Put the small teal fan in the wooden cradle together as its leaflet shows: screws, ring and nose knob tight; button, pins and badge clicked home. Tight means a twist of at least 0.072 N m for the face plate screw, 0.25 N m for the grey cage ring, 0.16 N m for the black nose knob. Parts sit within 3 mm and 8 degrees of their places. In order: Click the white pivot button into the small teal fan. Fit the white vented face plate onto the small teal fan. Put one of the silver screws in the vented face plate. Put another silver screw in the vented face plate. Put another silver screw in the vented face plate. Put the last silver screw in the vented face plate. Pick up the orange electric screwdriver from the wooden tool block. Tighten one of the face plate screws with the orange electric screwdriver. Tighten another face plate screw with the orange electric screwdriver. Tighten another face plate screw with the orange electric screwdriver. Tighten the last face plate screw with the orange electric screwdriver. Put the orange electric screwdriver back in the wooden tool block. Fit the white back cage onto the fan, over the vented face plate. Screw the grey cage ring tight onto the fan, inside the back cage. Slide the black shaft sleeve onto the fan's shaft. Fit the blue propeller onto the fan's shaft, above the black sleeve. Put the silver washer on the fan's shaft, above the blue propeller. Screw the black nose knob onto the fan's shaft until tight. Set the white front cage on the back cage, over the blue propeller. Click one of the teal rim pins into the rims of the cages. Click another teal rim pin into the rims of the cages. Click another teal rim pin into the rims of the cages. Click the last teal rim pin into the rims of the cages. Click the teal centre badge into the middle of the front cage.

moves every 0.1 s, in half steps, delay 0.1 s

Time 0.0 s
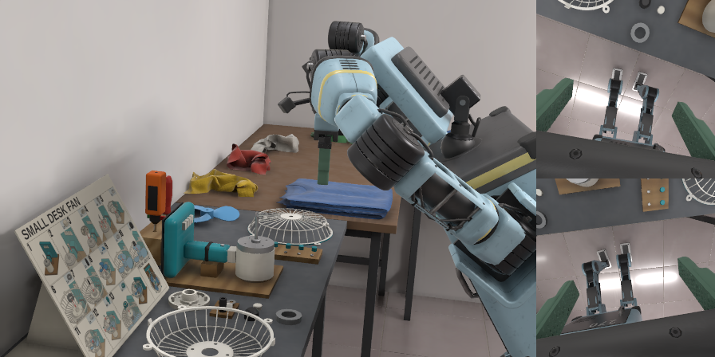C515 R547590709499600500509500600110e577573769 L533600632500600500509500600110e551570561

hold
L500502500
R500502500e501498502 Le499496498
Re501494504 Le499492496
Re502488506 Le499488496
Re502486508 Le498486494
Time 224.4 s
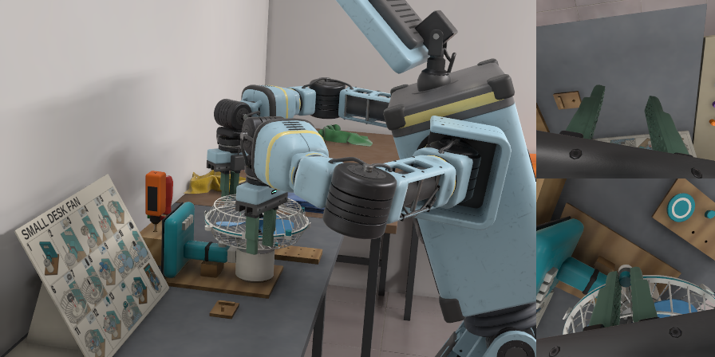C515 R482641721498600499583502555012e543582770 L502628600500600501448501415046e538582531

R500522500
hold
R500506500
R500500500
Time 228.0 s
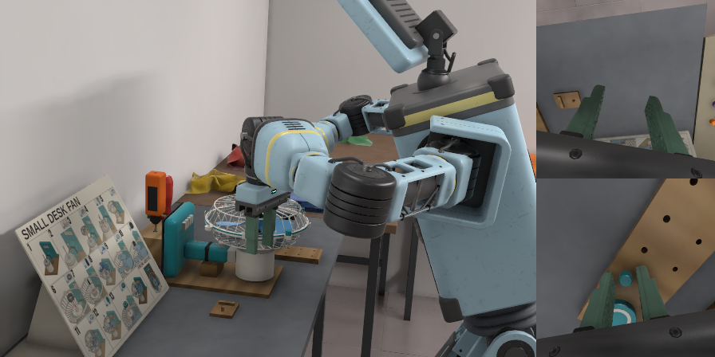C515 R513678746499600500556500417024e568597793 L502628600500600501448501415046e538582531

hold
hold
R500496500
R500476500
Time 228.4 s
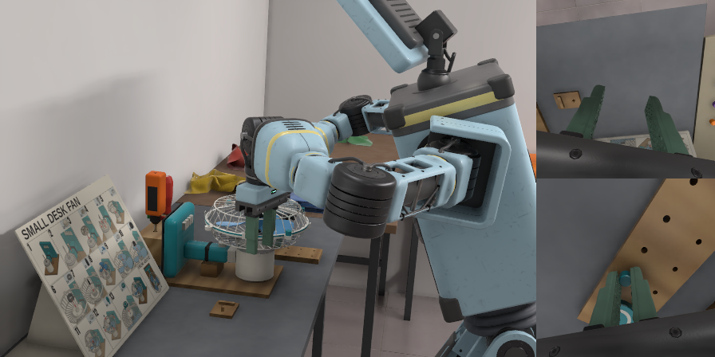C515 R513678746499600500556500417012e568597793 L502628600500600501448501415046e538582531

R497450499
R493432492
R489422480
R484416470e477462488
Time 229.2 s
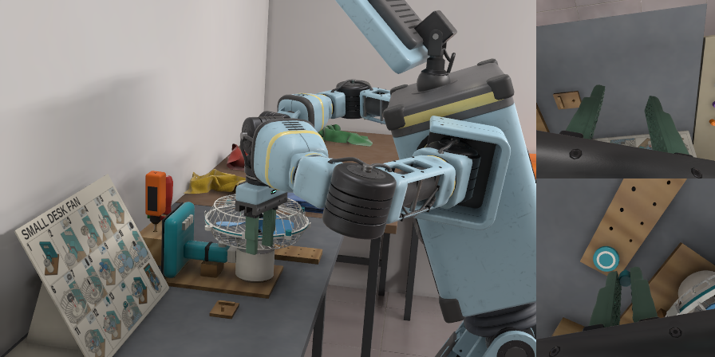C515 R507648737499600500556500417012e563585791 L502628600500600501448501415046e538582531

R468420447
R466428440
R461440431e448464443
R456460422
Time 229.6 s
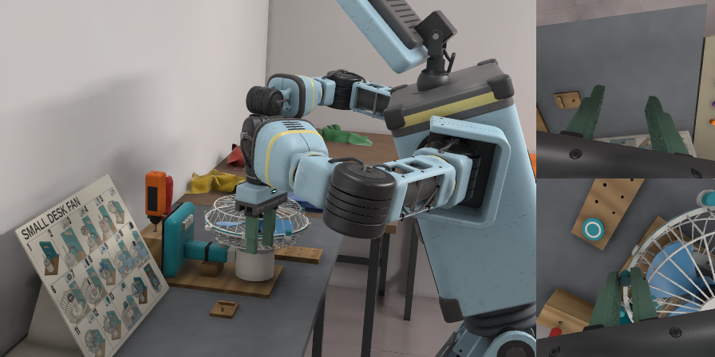C515 R500631724499600500556500417012e554578783 L502628600500600501448501415046e538582531

R452476417
R451490413
R450494411
R450500411
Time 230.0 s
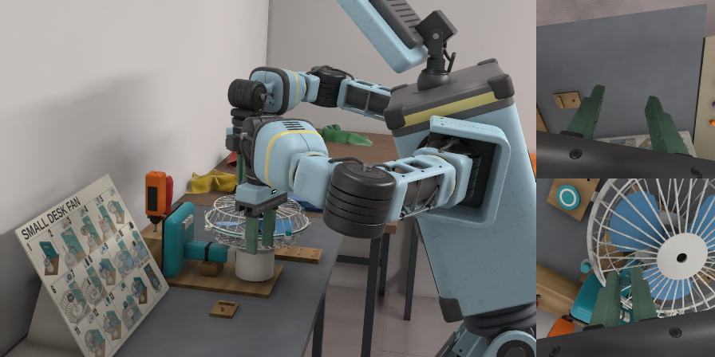C515 R490626706500600500556500417012e542574767 L502628600500600501448501415046e538582531

R450502411
R451508413
R451514415
R457528428
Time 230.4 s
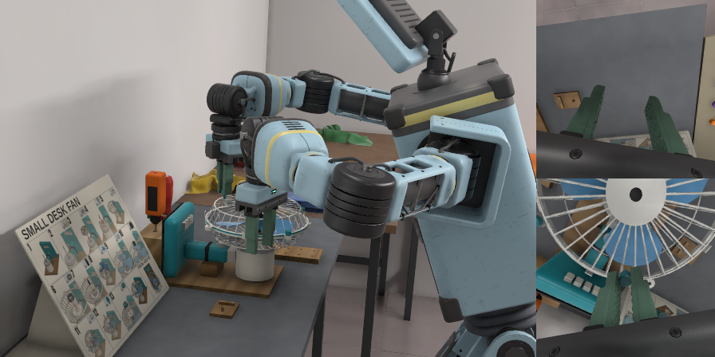C515 R479627687500600500556500417012e532574746 L502628600500600501448501415046e538582531

R467540445
R479536467
R488526483
R494512494
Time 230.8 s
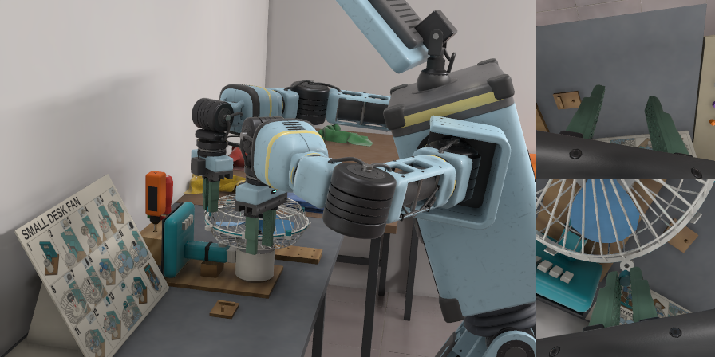C515 R473634676500600500556500417012e528579731 L502628600500600501448501415046e538582531

hold
hold
hold
R503514501500502500500
R503528501
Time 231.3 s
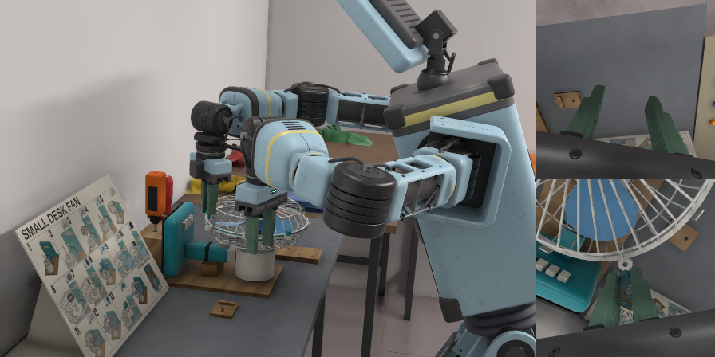C515 R472635676499600500556500417012e528580729 L502628600500600501448501415046e538582531

R500532500
R500526500
R500524500
R500526500
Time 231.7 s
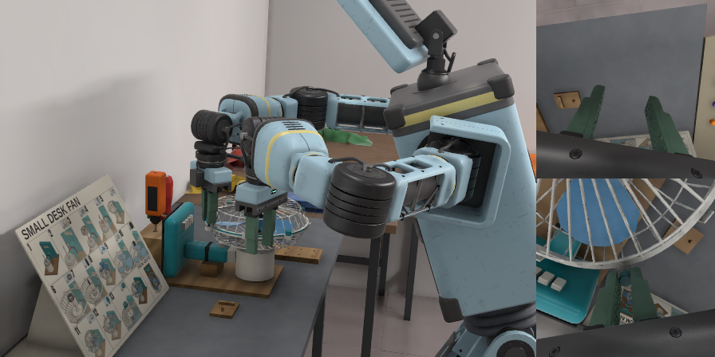C515 R473640676499600500555500416012e528582730 L502628600500600501448501415046e538582531

R500522500
hold
R500506500
R500500500
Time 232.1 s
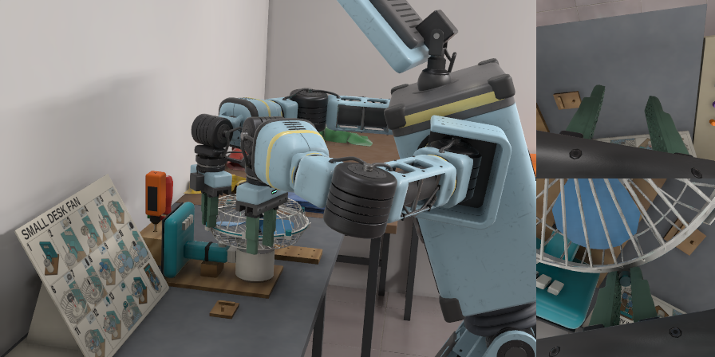C515 R473642676499600500555500416012e528584730 L503628600500600501448501415046e538582531

R500498500
hold
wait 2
R500498500500500500512
hold
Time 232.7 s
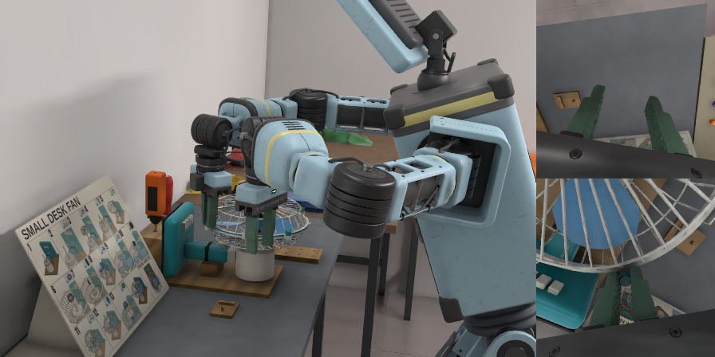C515 R473642676499600500555500416012e528584730 L502628600500600501448501415046e538582531

hold
hold
R500498500
R500480500
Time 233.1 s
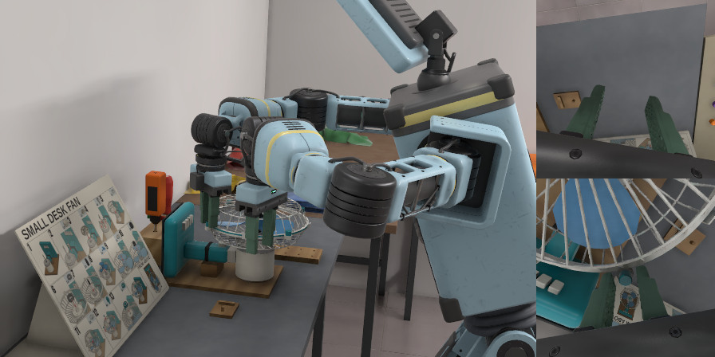C515 R473642676499600500555500416024e528583730 L502628600500600501448501415046e538582531

R501460504
R508444525
R519440551
R530454579e520466588
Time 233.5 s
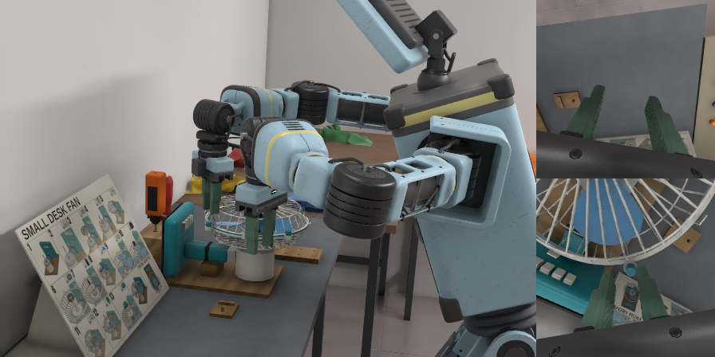C515 R474633679499600500555500417024e529579732 L502628600500600501448501415046e538582531

R537474595
R540492603
R540506603
R540512603
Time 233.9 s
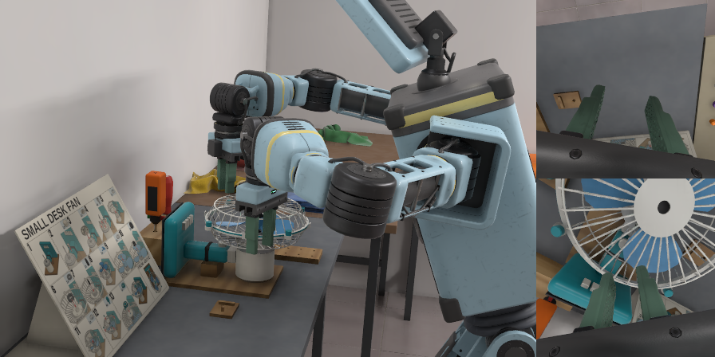C515 R482628700499600500555500416024e534574753 L502628600500600501448501415046e538582531

R542516602
R542522602
R538532597
R532554584
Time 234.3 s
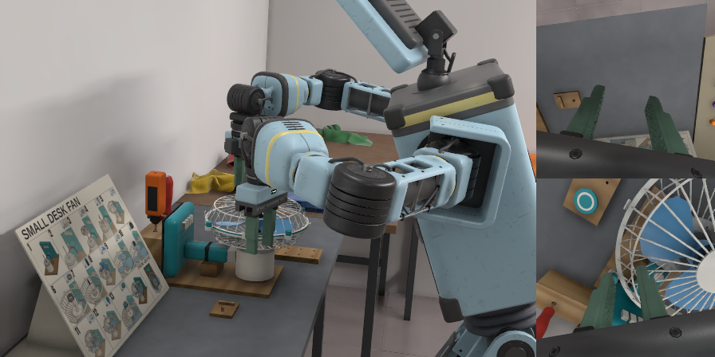C515 R491632722499600500555500416024e545577773 L502628600500600501448501415046e538582531

R527576569e540528546
R524590560
R519590553
R517586545500498500500
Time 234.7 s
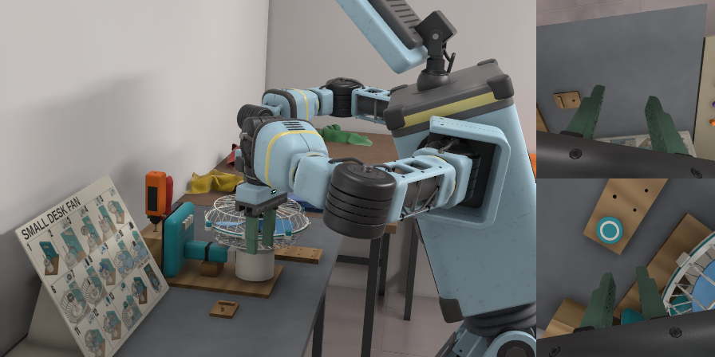C515 R496649737499600500555500417024e555583784 L502628600500600501448501415046e538582531

R514576537
R511554526
R506532513
R502514506
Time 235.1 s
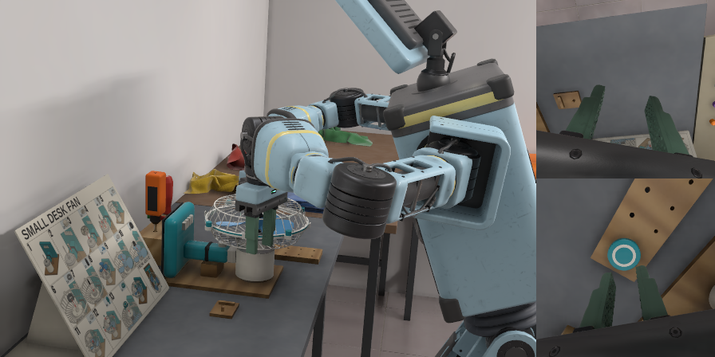C515 R499663744499600500556500417024e560590788 L502628600500600501448501415046e538582531

hold
hold
R500500500
R500504500500500500538
R500518500
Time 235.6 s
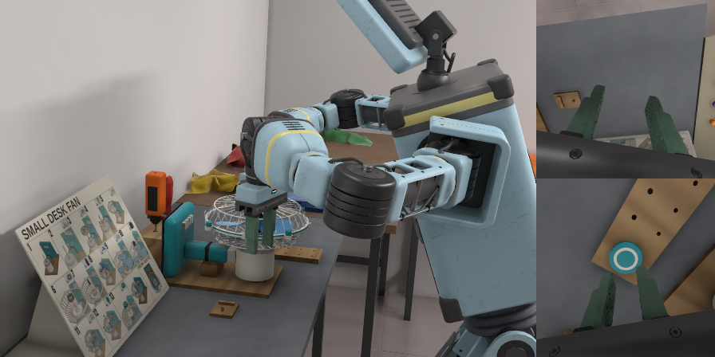C515 R499664744499600500556500417024e560591788 L502628600500600501448501415046e538582531

R500534500
R502546499
R502550499
R500546500
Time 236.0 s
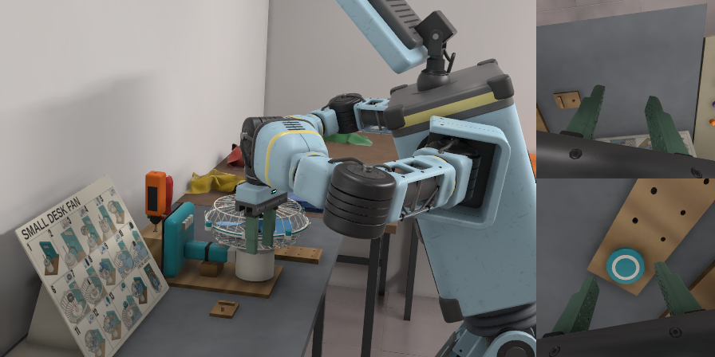C515 R499672744499600500556500417062e560594788 L502628600500600501448501415046e538582531

R500538500e493510492
R499522498e494504494
hold
hold
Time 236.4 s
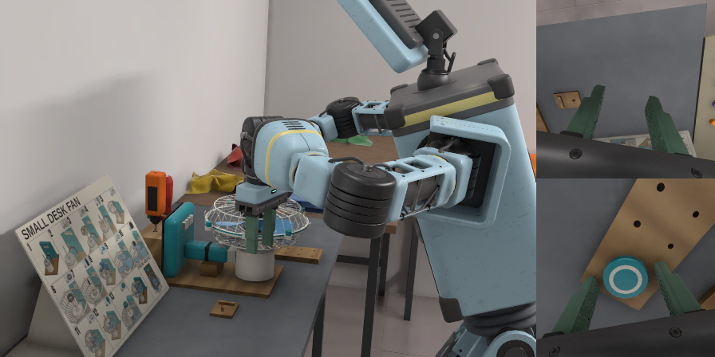C515 R499678744499600500556500417062e559597786 L502628600500600501448501415046e538582531

hold
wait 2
R500500500500500500473
hold
hold
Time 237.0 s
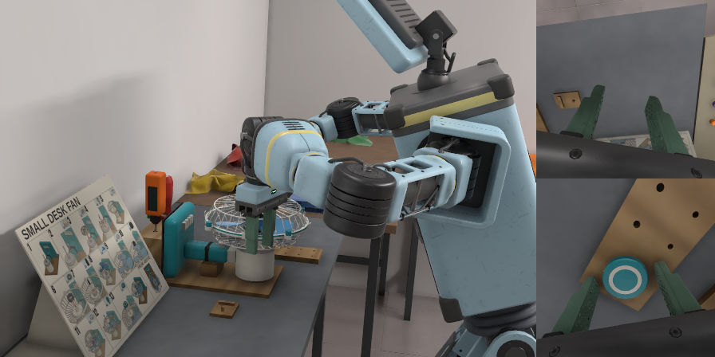C515 R499678744499600500556500417060e559597786 L502628600500600501448501415046e538582531

hold
hold
hold
R500488500
R500468500
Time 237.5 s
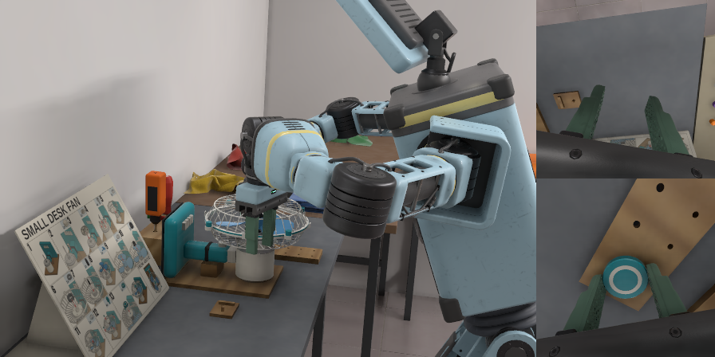C515 R499678744499600500556500417046e559597786 L502628600500600501448501415046e538582531

R499444498
R501424489
R500408481
R500398473
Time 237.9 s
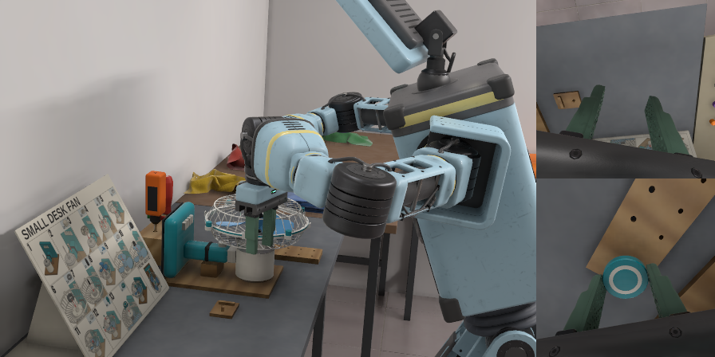C515 R499667743499600500556501417046e560593788 L502628600500600501448501415046e538582531

R502396468e489450493
R500398462
R500402454
R500408443
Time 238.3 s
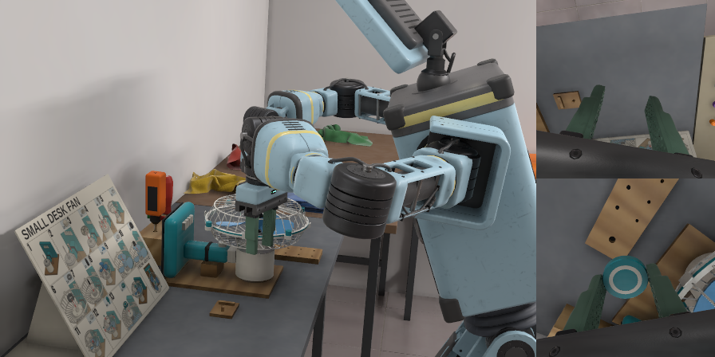C515 R499645736499600500556501417046e558582787 L502628600500600501448501415046e538582531

R500420430
R501436413
R500452403e454466442
R501460399
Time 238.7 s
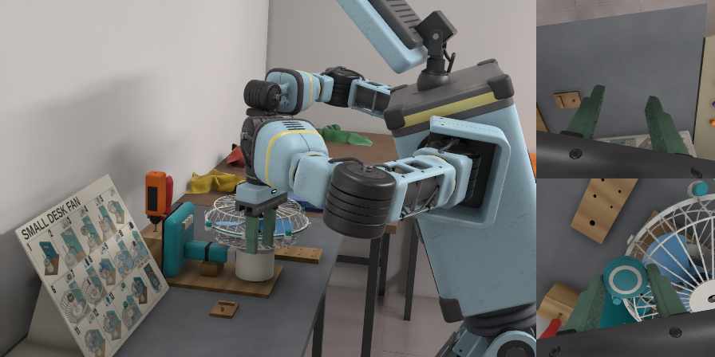C515 R500627721499600500556500417046e551575779 L502628600500600501448501415046e538582531

R499464401
R501472411
R500482430
R502492455
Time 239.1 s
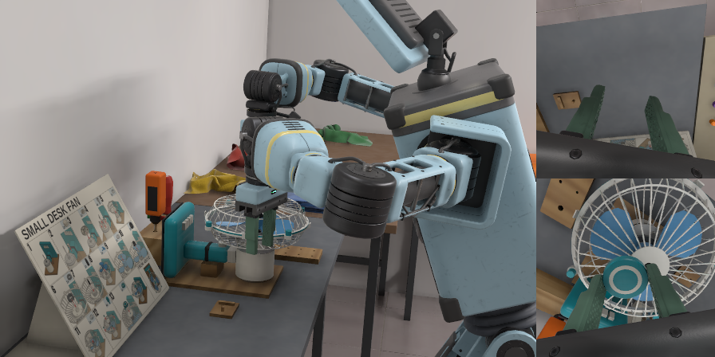C515 R500619700499600500556500417046e541569765 L502628600500600501448501415046e538582531

R501496477
R499498492
hold
hold
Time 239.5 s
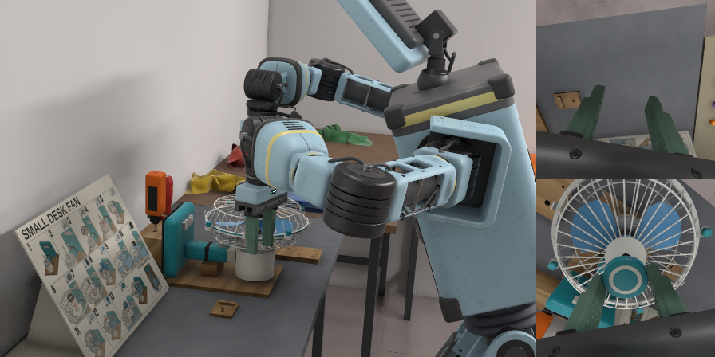C515 R500618694499600500556500417046e539568760 L502628600500600501448501415046e538582531

R500528500
R500554500
R500558500
R500546500
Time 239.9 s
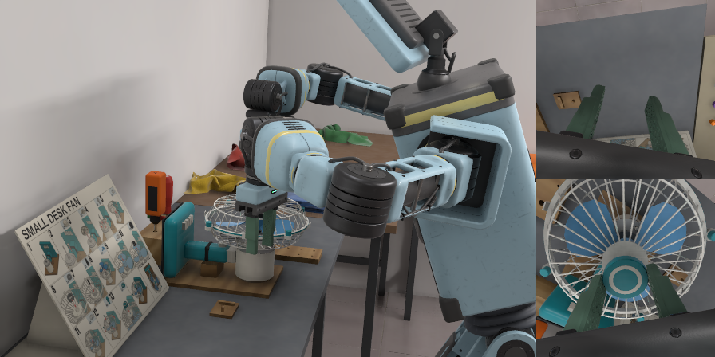C515 R500626693499600500556500417046e538571761 L502628600500600501448501415046e538582531

R500534500
R500524500
R500520500
R500516500
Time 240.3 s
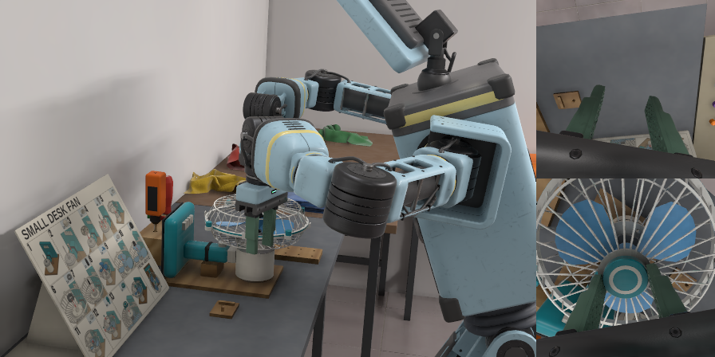C515 R500632694499600500556500417046e538575761 L502628600500600501448501415046e538582531

R500516500
R500514500e500498500
R500508500
R500500500
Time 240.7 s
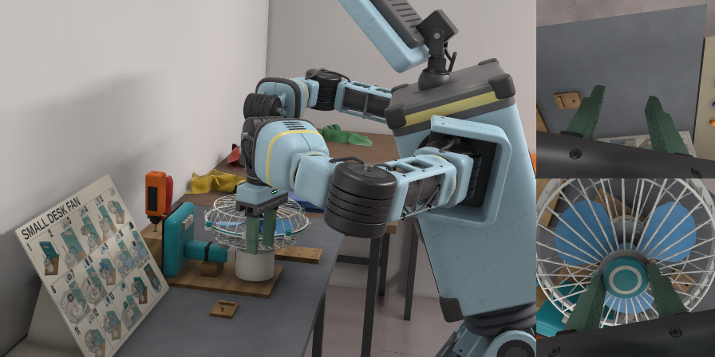C515 R500632694499600500556500417046e538575761 L503628600500600501448501415046e538582531

R500498500
hold
hold
R500498500500500500524
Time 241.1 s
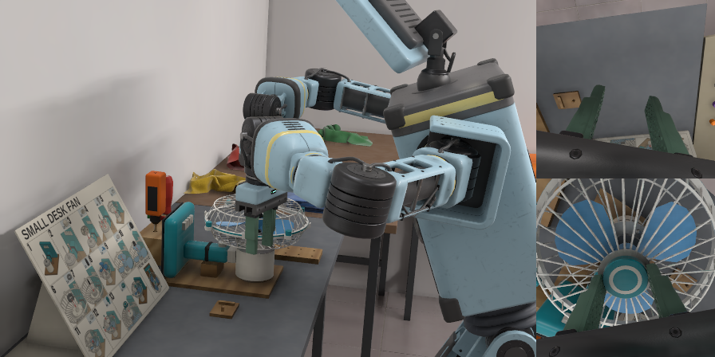C515 R500632694499600500556500417046e538574761 L502628600500600501448501415046e538582531

hold
hold
hold
R500498500
R500482500
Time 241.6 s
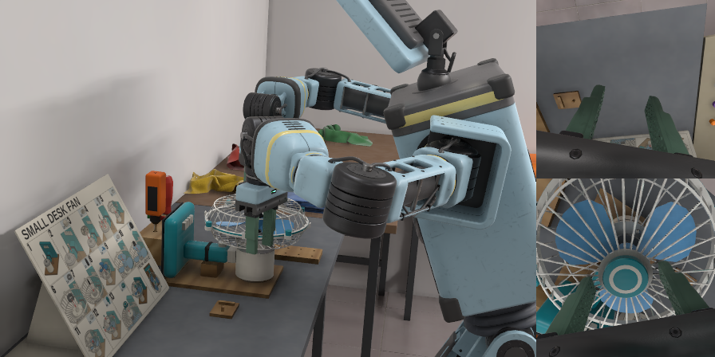C515 R500632694499600500556500417070e538574761 L502628600500600501448501415046e538582531

R501464504
R512456525
R529456551
R540460571
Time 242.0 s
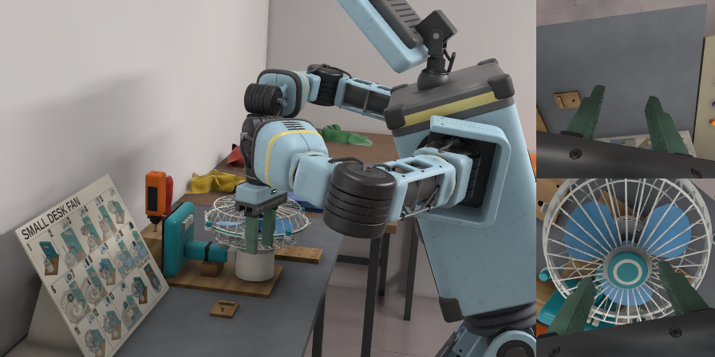C515 R501625696499600500556500417070e540571763 L502628600500600501448501415046e538582531

R548466581
R548470583
R546470582
R543474574
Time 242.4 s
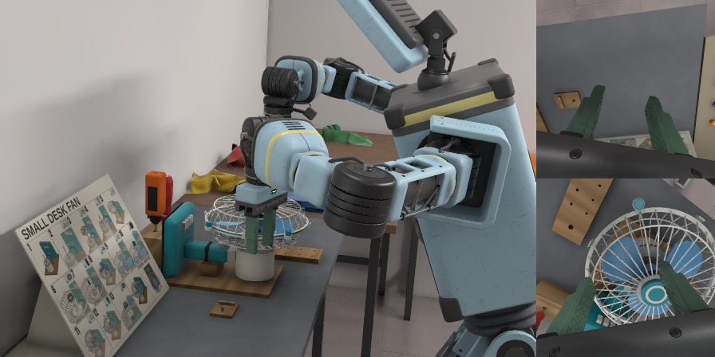C515 R510617712499600499556500417070e551569778 L502628600500600501448501415046e538582531

R538478563e557490547
R526484546e542492531
R516490529
hold
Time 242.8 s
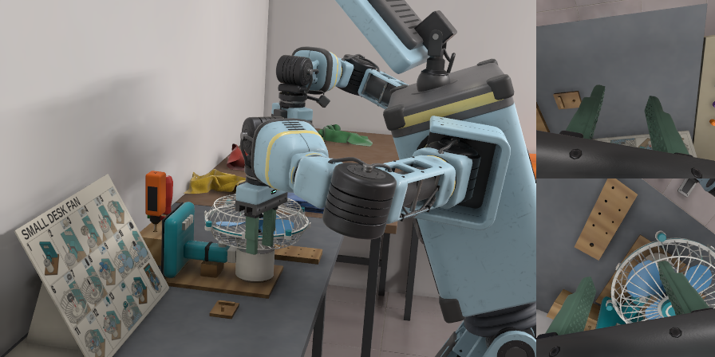C515 R518613726499600499556500417070e564568789 L502628600500600501448501415046e538582531

hold
R500500500
hold
hold
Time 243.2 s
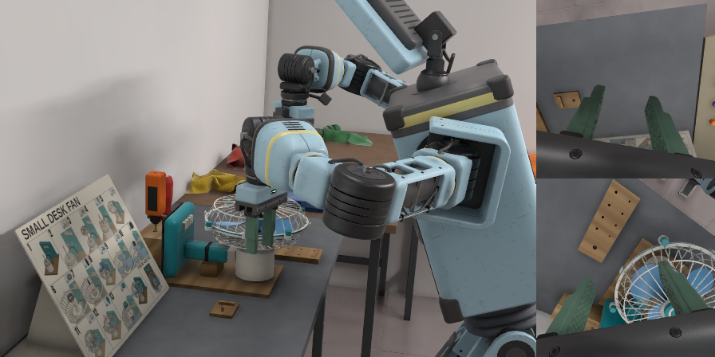C515 R519612728499600500556500417070e565568790 L502628600500600501448501415046e538582531

hold
hold
hold
hold
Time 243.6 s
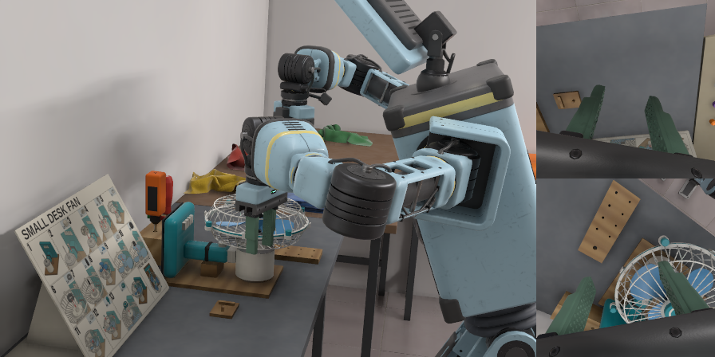C515 R519612728499600500556500417070e565568790 L502628600500600501448501415046e538582531

hold
hold
hold
hold
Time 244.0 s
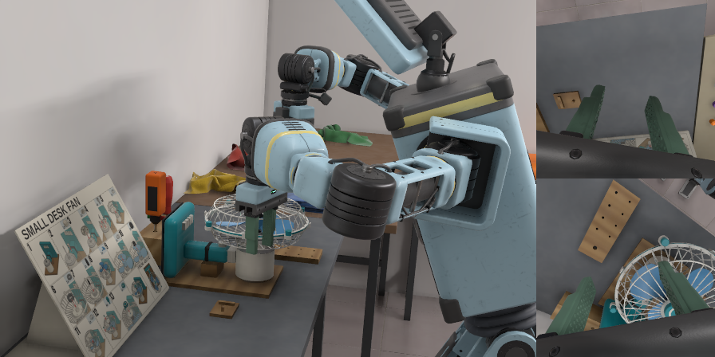C515 R519612728499600500556500417070e565568790 L502628600500600501448501415046e538582531

done
